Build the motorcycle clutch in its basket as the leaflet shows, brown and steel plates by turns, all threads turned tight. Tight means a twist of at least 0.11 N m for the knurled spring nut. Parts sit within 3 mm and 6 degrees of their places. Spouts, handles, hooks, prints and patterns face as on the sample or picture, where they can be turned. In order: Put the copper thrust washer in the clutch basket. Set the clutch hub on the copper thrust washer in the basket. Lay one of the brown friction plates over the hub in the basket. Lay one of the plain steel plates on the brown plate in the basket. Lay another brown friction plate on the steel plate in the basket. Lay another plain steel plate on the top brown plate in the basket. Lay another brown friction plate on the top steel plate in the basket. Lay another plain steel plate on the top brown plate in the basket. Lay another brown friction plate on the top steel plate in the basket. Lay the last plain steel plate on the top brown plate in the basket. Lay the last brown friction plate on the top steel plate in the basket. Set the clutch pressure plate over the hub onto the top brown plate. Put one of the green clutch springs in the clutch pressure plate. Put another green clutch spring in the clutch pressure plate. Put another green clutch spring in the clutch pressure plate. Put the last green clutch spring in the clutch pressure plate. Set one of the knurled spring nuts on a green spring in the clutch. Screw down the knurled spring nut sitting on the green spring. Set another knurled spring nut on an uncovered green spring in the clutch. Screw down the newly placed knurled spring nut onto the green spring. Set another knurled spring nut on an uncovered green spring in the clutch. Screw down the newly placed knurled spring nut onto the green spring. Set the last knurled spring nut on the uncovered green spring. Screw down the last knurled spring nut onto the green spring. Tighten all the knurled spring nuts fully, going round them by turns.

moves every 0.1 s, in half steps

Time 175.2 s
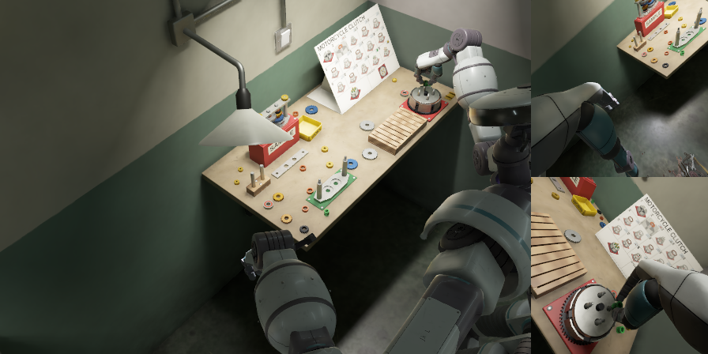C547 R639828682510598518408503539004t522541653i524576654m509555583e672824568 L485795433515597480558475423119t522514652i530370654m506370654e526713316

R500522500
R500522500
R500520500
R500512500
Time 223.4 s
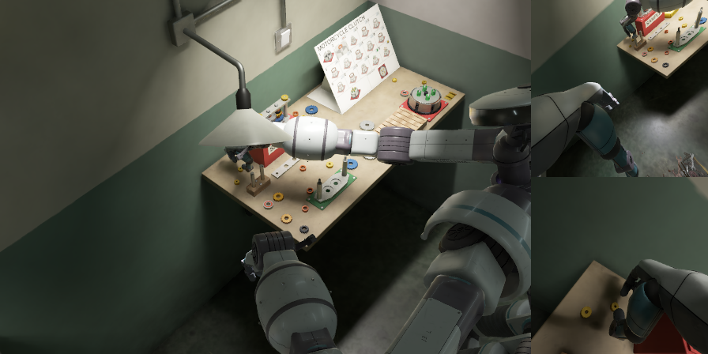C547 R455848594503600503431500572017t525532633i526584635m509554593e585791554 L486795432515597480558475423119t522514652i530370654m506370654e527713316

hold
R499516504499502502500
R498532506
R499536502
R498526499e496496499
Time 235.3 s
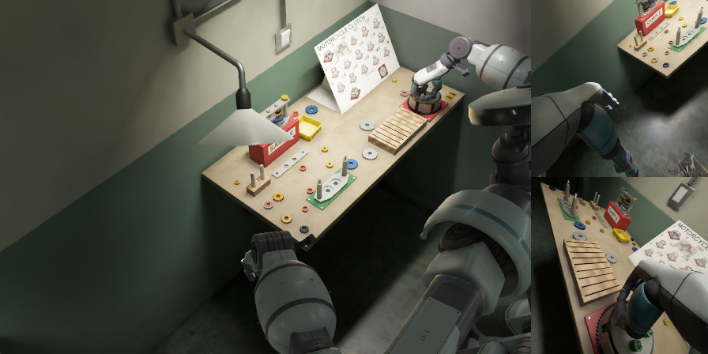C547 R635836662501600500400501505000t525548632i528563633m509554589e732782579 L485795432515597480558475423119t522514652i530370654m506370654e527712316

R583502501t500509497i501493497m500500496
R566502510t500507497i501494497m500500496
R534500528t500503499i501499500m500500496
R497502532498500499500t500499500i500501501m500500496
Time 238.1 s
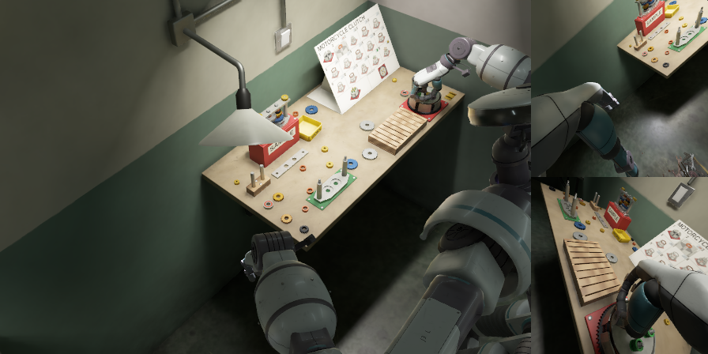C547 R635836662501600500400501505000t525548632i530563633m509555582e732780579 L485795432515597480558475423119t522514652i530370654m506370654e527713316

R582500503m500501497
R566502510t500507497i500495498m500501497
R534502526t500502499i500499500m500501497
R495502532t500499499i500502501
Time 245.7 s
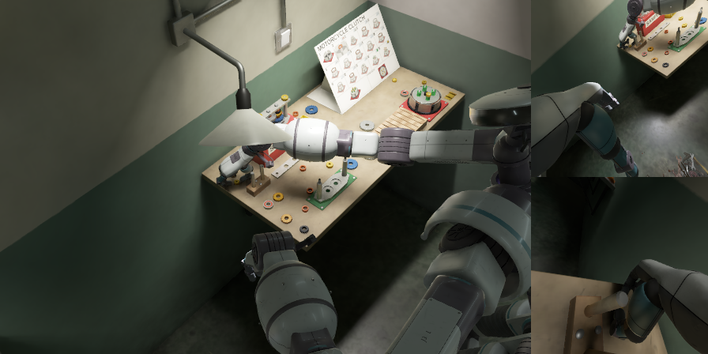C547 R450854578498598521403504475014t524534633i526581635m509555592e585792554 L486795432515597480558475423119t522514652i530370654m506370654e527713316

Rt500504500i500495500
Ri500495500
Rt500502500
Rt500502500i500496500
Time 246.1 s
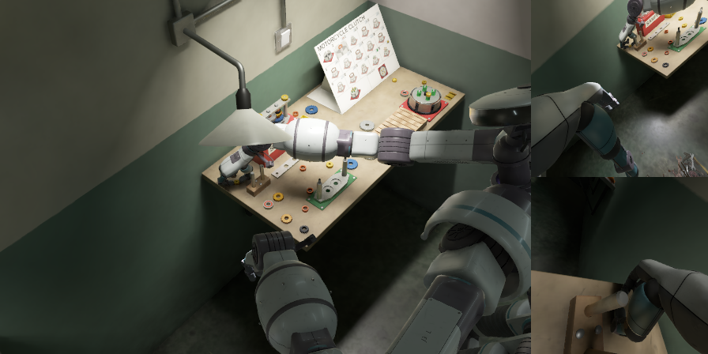C547 R451854578498598521403504475008t524537633i526576635m509555592e585792554 L486795432515597480558475423119t522514652i530370654m506370654e527713316

Rt500503500i500496500
Rt500503500i500496500
Rt500500499i500499499
Rt501502498i501498498m500500497
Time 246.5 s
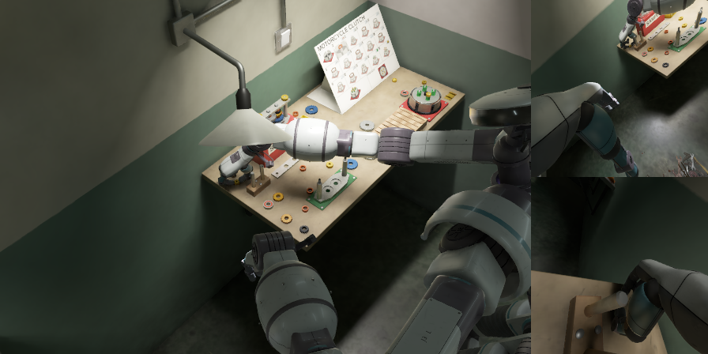C547 R451854578498598521403504475006t524538633i527574635m509555592e585792554 L486795432515597480558475423119t522514652i530370654m506370654e527713316

Rt501503498i501497498m500499496
hold
Rt500505499i500496499m500500496
Ri500496499m500500496
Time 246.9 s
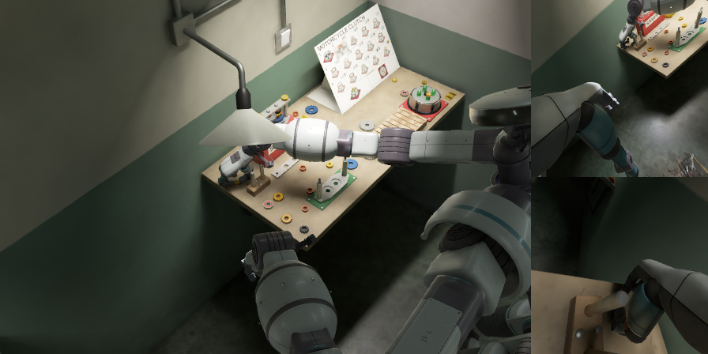C547 R451854579498598521403504475005t524539633i527574635m509554587e585792554 L486795432515597480558475423119t522514652i530370654m506370654e527713316

Rm500500496
Ri501495499m500500496
R500500500m500500496
R500494500i501495498m500500496
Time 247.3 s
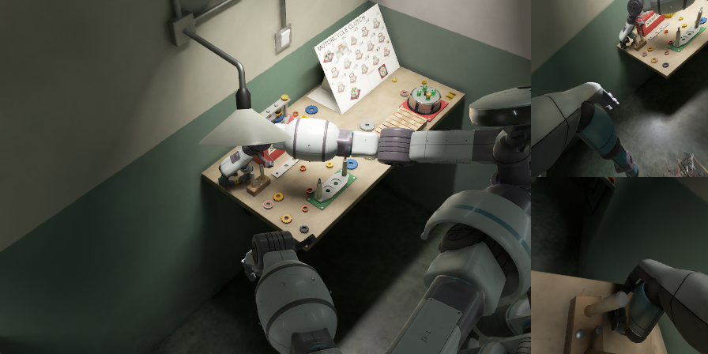C547 R451854578498598521403504475004t524539633i527573635m509554582e585792554 L486795432515597480558475423119t522514652i530370654m506370654e527713316

R500488500
R500482500t501505498m500501498
R500480500
R500464500500502500500
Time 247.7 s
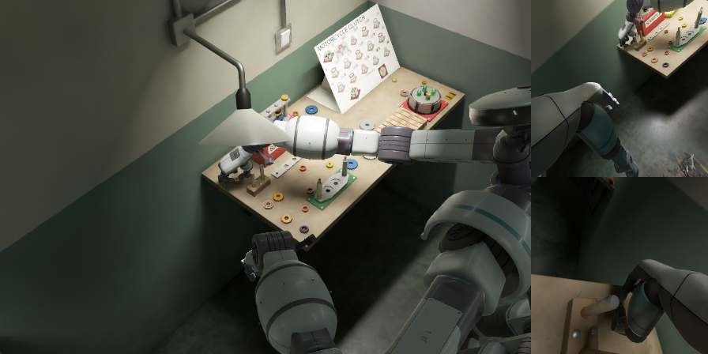C547 R451850578498598521403504475005t524539633i527573635m509555580e586792555 L486795432515597480558475423119t522514652i530370654m506370654e527713316

R500444500500506500500
R500416500498512499500
R504394501498516499500e506470531
R530388513498518499500
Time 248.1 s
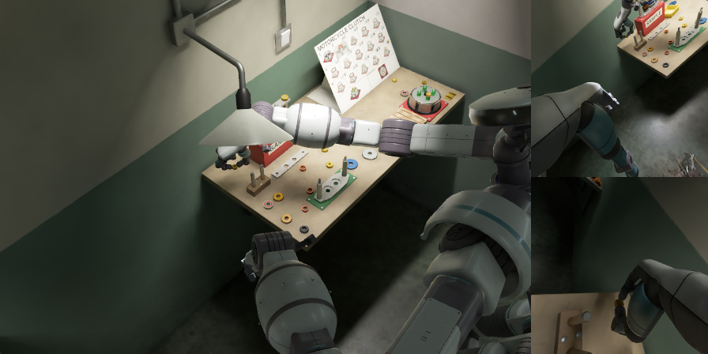C547 R451830579500598520401503484005t524539633i527573635m509555580e587788559 L485795432515597480558475423119t522514652i530370654m506370654e527713316

R562404524498518499500
R592436535498518499500
R611464542498516499500
R622488545496514499500
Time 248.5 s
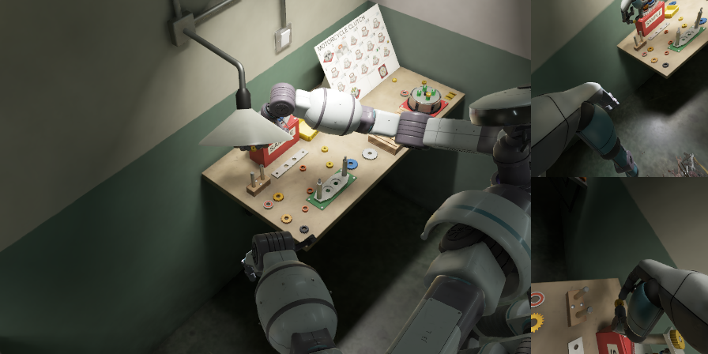C547 R472818586502598519400502497005t524539633i527573635m509555580e603792571 L486795432515597480558475423119t522514652i530370654m506370654e527712316

R622496545496514499500
R622502545497512497500
R622504545499512498500
R622504545499512498500
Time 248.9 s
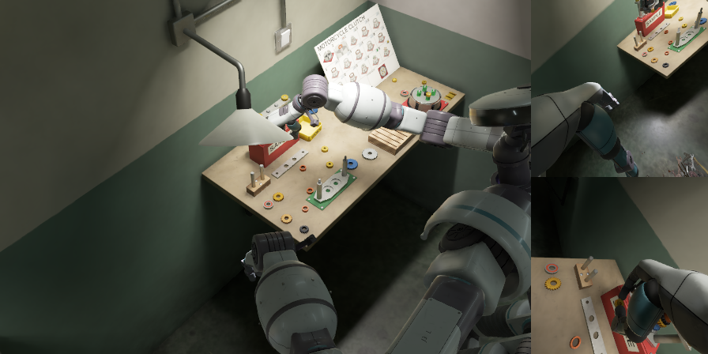C547 R498818596503598518400502507005t524539633i527573635m509555580e626800580 L486795432515597480558475423119t522514652i530370654m506370654e527712316

R624504546496512499500e613514532
R624504546496512499500
R624504546499512498500
R623504543499512498500
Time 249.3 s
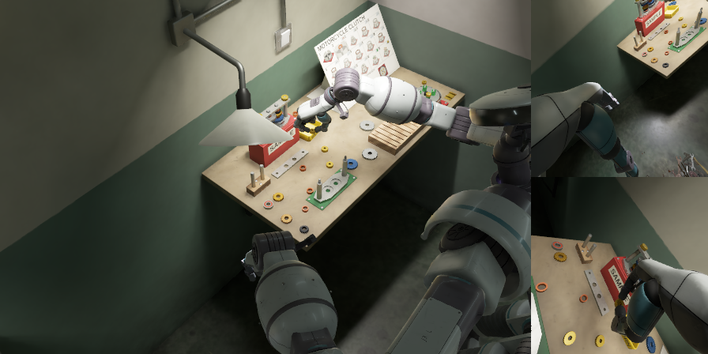C547 R525818605505598517401502516005t524539633i527573635m509555580e651802586 L486795432515597480558475423119t522514652i530370654m506370654e527712316

R622502545497512497500
R624502546496512499500
R624502546498512499500
R624504546499512498500
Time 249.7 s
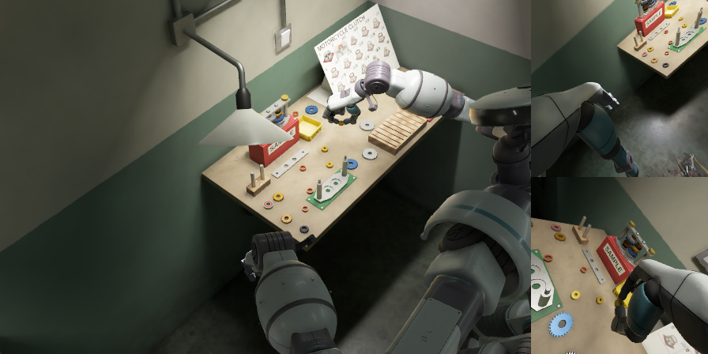C547 R551818615506599515403502524005t524539633i527573635m509555580e676801588 L486795432515597480558475423119t522514652i530370654m506370654e527712316

R622502545499512498500
R620502547498514499500
R619502549498512499500
R618504554498512499500
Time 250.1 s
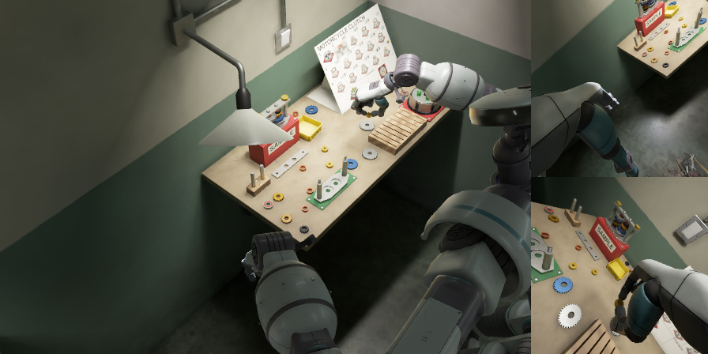C547 R577818625507599514406502533005t524539633i527573635m509555580e702795587 L486795432515597480558475423119t522514652i530370654m506370654e527712316

R613506561498510499500
R609512571498510499500
R603514577499510498500e586436489
R597516582499508498500e569440491
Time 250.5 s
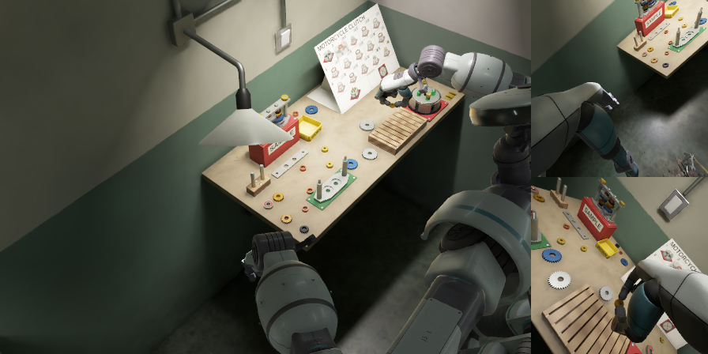C547 R601821640508599512408503540005t524539633i527573635m509555580e723782584 L486795432515597480558475423119t522514652i530370654m506370654e527712316

R591516588500506500500
R588520594500506500500
R585522595501508498500
R585522595501508498500
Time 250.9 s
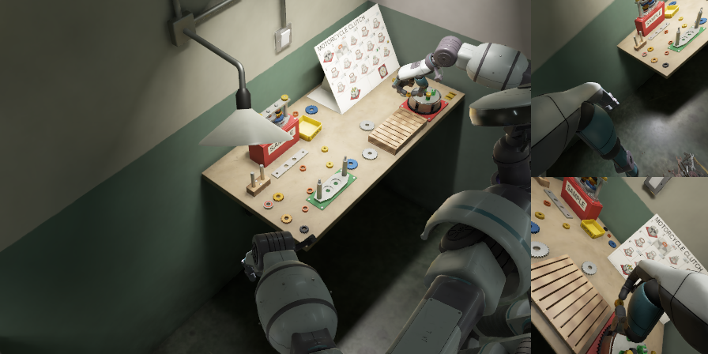C547 R620825660509599511411503544005t524539633i527573635m509555580e732773582 L486795432515597480558475423119t522514652i530370654m506370654e527712316

R583522594500506500500
R582520592500506500500
R576518584
R557514564502504499500
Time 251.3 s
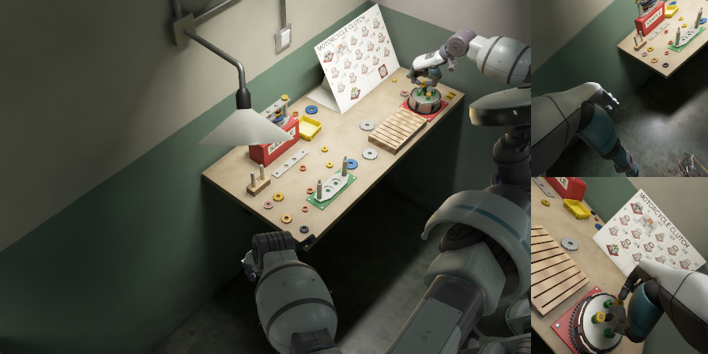C547 R637829679509599510412503547005t524539633i527573635m509555580e734772582 L486795432515597480558475423119t522514652i530370654m506370654e527712316

R538510542
R519504520
hold
R499500498500502500500
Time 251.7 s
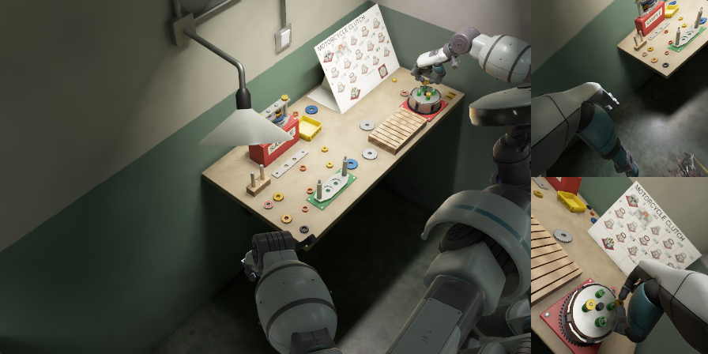C547 R640830683509599510413503548005t524539633i527573635m509555580e733772582 L486795432515597480558475423119t522514652i530370654m506370654e527713316

hold
R500500500500500500500
hold
hold
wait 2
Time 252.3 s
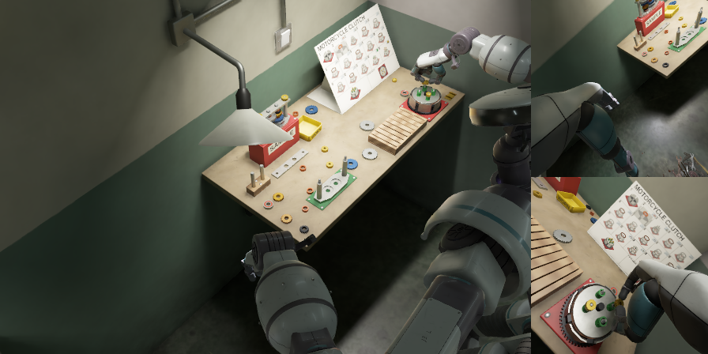C547 R640830683509599510413503549005t524539633i527573635m509555580e733772582 L486795432515597480558475423119t522514652i530370654m506370654e527713316

R498506501
R495510503502498499500
R497512503
R498510501
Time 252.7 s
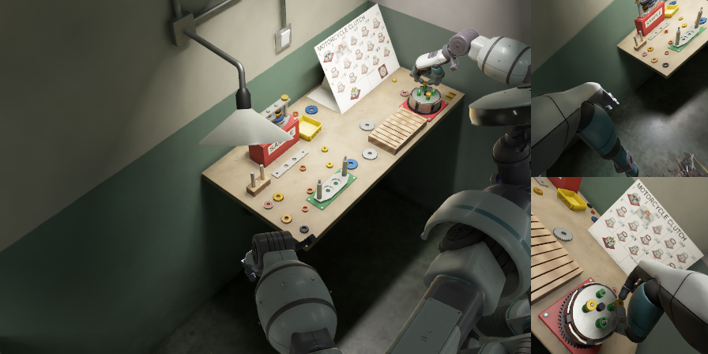C547 R640832683510599511412503548005t524539633i527573635m509555580e732773582 L486795432515597480558475423119t522514652i530370654m506370654e527713316

R500510500
R500510500
hold
hold
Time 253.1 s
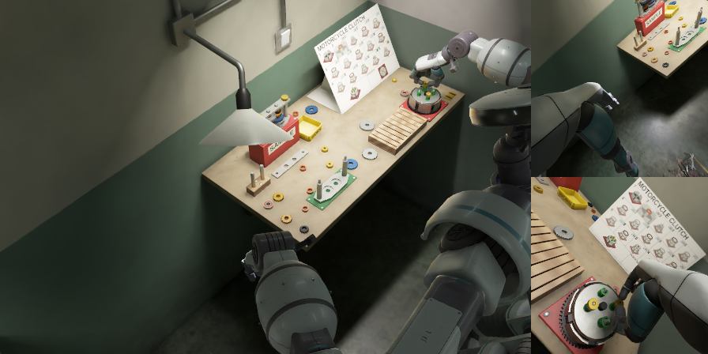C547 R640834683510599511412503548006t524539633i527573635m509556579e732774582 L486795432515597480558475423119t522514652i530370654m506370654e527713316

hold
Rt501504499i500497498m500501499
Rt500501500i500499500m500500499
Rt500499500i500501500m500499500
Rm500499501
Rt500499500i500501500
Rt500499500i500501500
Rt500497500i500503500
Rt500494500i499507500m500500504
Rt500495500m500500507
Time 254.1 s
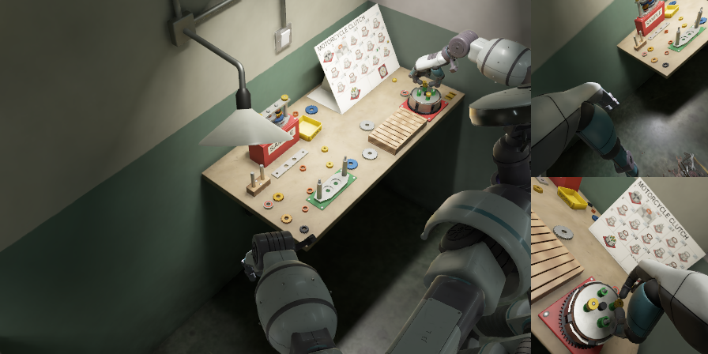C547 R639834683510599511412503548013t524533633i526579635m509554582e732774582 L486795432515597480558475423119t522514652i530370654m506370654e527713316

Rt500499500m500500507
Rt500502500m500500508
Rm500500506
Rm500500505
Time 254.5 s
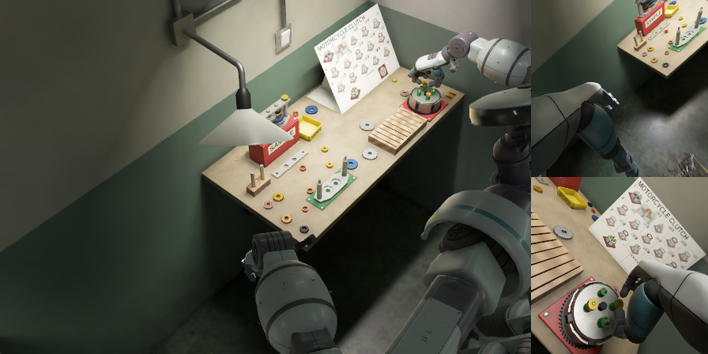C547 R639834683510599511412503548014t524534633i526582635m509554591e732774582 L486795432515597480558475423119t522514652i530370654m506370654e527713316

Rt500501500
hold
R503500505498500501500t500501500i500498500
R514502523487500509500t500505500i501495500
R520504541476500518500
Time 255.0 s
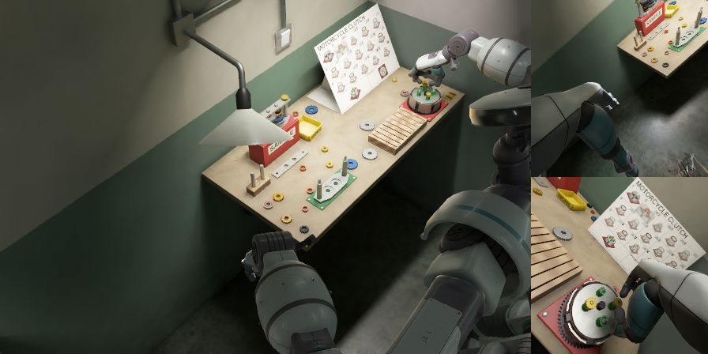C547 R641834685507599508412503548011t524535633i526580636m509554593e730776583 L486795432515597480558475423119t522514652i530370654m506370654e527713316

R489510545481500515500i501495500
R452516538i500495500
R447510510t500501500i500495500
R470500483t500502500i500495500
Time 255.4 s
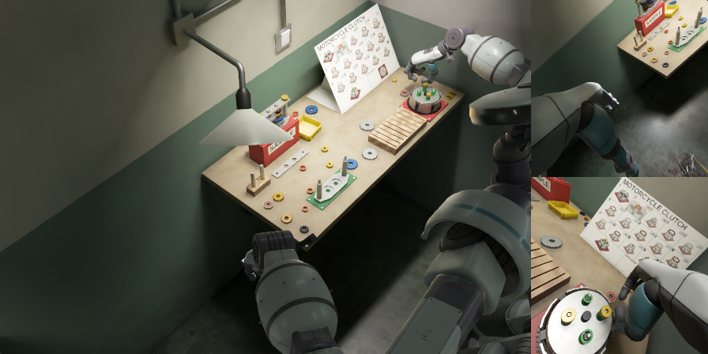C547 R634836692500600498412501548004t524539633i527573636m509554593e717782587 L486795433515597480558475423119t522514652i530370654m506370654e527713316

R507496469t500503500i501495500
R538498467t501504500i501495500
R552500469t502504500i501495500
R554502472t502503501i500496500
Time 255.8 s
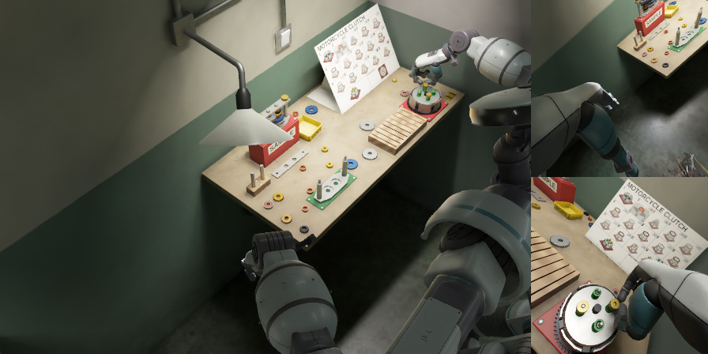C547 R640836686501600499412501548000t522545633i528567636m509554593e726779584 L486795432515597480558475423119t522514652i530370654m506370654e527712316

R554500472t502503501
R549502473t501501499i501493496e554466478
R534502491t501505497i502489494m500500497
R512500516t501509495i502487493m500499496
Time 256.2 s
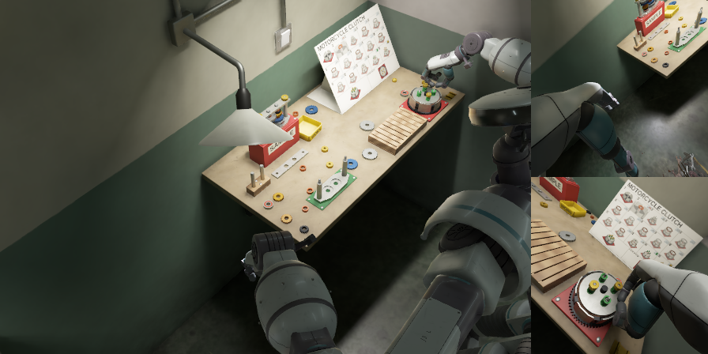C547 R650836683500600499412501548000t524547632i528565635m509554592e736774580 L486795432515597480558475423119t522514652i530370654m506370654e527713316

R476500533t501509496i502490495
R445504538t501509496m500500496
R429504538t501510496m500500496
R430500534t501506498i501496498m500500496
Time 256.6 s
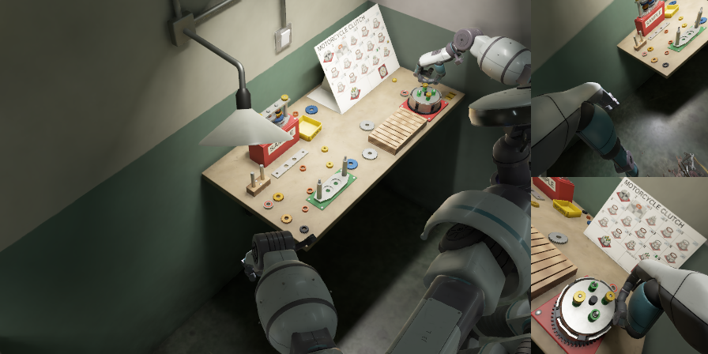C547 R640836690500600498412501548000t524548632i528563634m509554587e723780585 L486795432515597480558475423119t522514652i530370654m506370654e527713316

R446498507t500501499i500501500m500500496
R471498479t500500499i500502500m500500496
R508500465m500501498
R537498467t501500500m500501500
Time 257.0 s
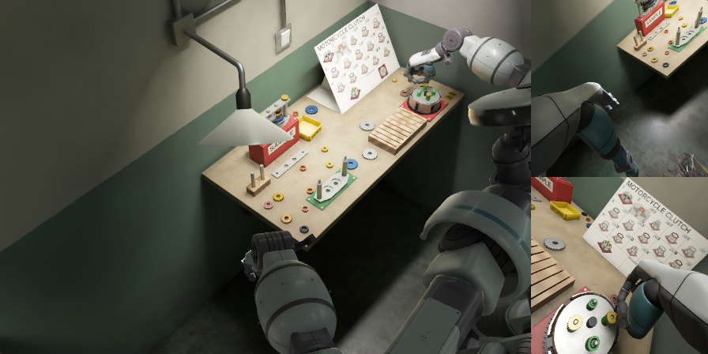C547 R634836689501600499412501548000t522549632i528565635m509554582e720781586 L485795432515597480558475423119t522514652i530370654m506370654e527713316

R551502467m500501502
R554502470t504502499i501495498m500500502
R554502470t504506497i501490495m500500501
R550504471t502508496i502484492m500500498e554462478
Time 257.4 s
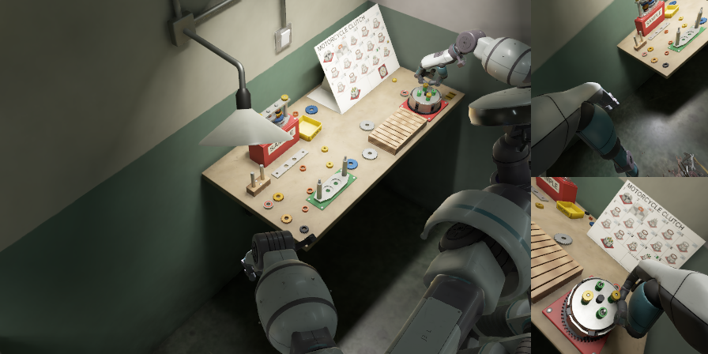C547 R645836684501600499412501548000t524551631i527568636m509555584e732776582 L486795433515597480558475423119t522514652i530370654m506370654e527713316

R536504490i502488493m500500497e528478489
R516500517i502490494m500500496e490504506
R475502530t501507497m500501497
R443500538i502491495
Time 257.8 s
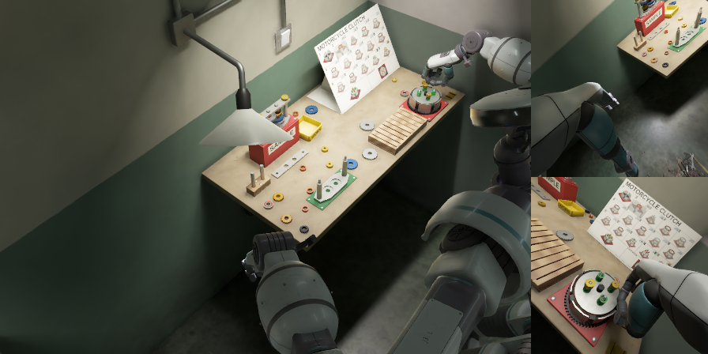C547 R648836686500600499412500548000t524550631i529564635m509555580e732776582 L486795432515597480558475423119t522514652i530370654m506370654e527713316

R429502538m500501499
R430500534
R448500508t501503499i500495497m500501497
R471500479t500498501i499500499
